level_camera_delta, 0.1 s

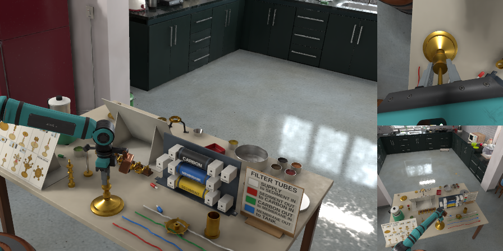R -293 1033 1461, 0 100 0, 11 0 99, 31. Base. Camera 1173, 2 46 89, 100 -5 0

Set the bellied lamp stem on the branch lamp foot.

R500499500500573500490 B500500500
